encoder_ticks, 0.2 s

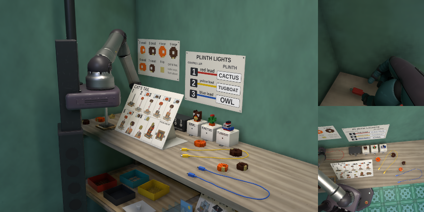R joints -63 67 -11 86 -7 -19 61, 403 549 63, -16 47 -87, 94 33 0, 12, tips 15 28 124, 15 66 125, 6 43 75, -10 40 66, -22 39 60. Torso joints 792. Base. Camera -136 -1596 602, 29 93 -24, 95 -30 0
1329,2815,1928,3023,1971,1831,2745,12,15,28,124,15,66,125,6,43,75,-10,40,66,-22,39,60,792,0,0,2048

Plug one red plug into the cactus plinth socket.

1325,2865,1934,2969,1976,1831,2740,13,15,27,124,15,66,125,6,43,75,-10,40,66,-21,39,59,792,0,0,2048
